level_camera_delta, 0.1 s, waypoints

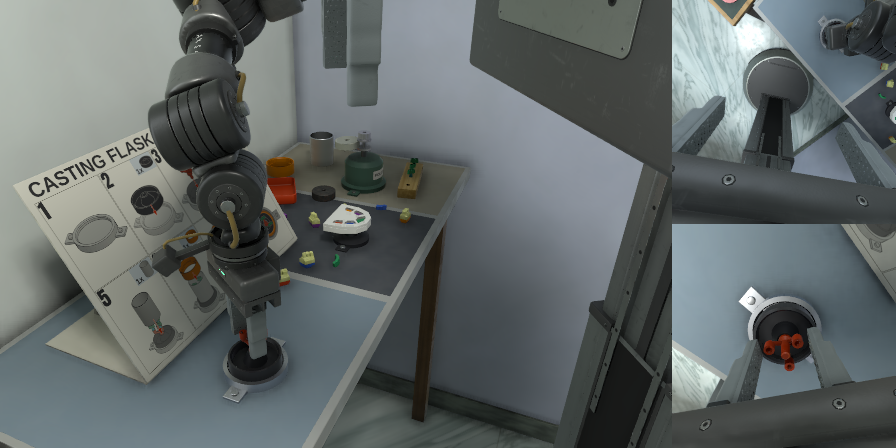R -116 458 543, 0 100 0, -55 0 83, 46. L 8 95 431, 0 100 0, -16 0 99, 110. Base. Camera 519, 0 48 88, 100 1 0

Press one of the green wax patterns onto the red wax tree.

R500485500500500499500 L499501500 B500500500
